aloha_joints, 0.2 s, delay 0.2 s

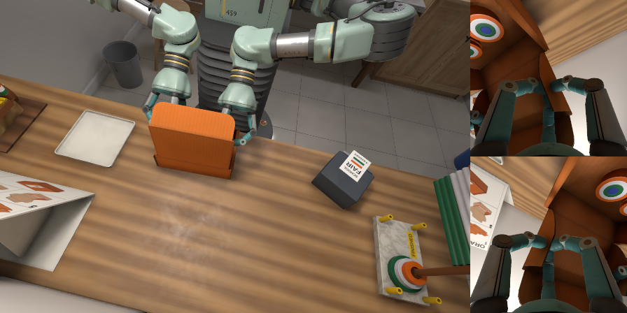R joints 109 29 -113 123 -164 91 168, 583 -102 139, 79 2 -61, -2 100 1, 1, tips 0 -12 133, 4 5 132, -7 3 132. L joints 109 20 -112 120 -164 99 171, 578 64 138, 79 4 -62, -5 100 0, 1, tips 0 11 133, 5 -5 131, -6 -4 132. Torso joints 255. Base. Camera 889 94 633, -50 -1 -87, -21 97 11
[1.894, 0.356, -1.948, 2.087, -2.866, 1.730, 2.981, 0.01, 0.000, 0.011, 0.133, 0.005, -0.005, 0.131, -0.006, -0.004, 0.132, 1.899, 0.504, -1.968, 2.141, -2.867, 1.588, 2.935, 0.01, 0.000, -0.012, 0.133, 0.004, 0.005, 0.132, -0.007, 0.003, 0.132, 0.255, 0.000, 0.000, 0.000]

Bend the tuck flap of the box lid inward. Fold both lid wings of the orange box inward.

[1.899, 0.328, -1.951, 2.068, -2.857, 1.751, 2.994, 0.00, 0.000, 0.000, 0.125, -0.006, 0.003, 0.121, 0.006, 0.003, 0.120, 1.918, 0.473, -1.989, 2.136, -2.864, 1.609, 2.964, 0.00, 0.000, 0.000, 0.125, -0.007, -0.005, 0.121, 0.007, -0.003, 0.121, 0.256, 0.000, 0.000, 0.000]
